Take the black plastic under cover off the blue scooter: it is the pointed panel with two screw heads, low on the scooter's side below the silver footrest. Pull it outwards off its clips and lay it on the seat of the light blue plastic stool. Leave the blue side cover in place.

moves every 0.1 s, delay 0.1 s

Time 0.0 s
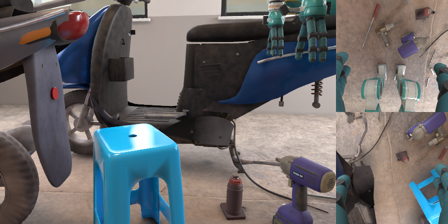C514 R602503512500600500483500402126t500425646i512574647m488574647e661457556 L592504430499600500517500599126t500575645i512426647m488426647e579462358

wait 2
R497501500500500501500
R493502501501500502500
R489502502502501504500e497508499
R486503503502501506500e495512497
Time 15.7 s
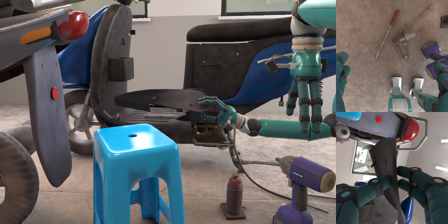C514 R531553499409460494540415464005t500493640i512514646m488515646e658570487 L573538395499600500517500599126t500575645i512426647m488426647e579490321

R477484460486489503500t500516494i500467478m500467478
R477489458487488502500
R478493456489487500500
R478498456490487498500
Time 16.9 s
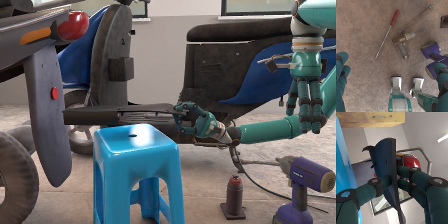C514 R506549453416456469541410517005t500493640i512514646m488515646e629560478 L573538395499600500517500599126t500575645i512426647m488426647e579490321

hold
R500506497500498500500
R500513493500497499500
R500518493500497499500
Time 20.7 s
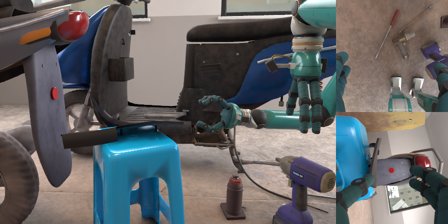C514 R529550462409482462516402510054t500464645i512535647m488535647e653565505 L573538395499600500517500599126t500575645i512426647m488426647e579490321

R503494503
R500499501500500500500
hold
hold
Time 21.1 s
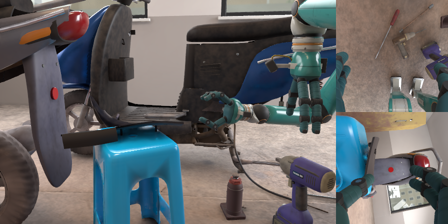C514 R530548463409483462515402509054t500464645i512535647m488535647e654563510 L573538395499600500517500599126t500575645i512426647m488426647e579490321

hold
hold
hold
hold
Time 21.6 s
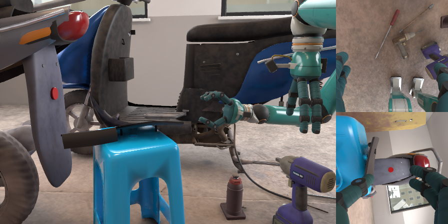C514 R530548463409483462515402509054t500464645i512535647m488535647e654563510 L573538395499600500517500599126t500575645i512426647m488426647e579490321

done
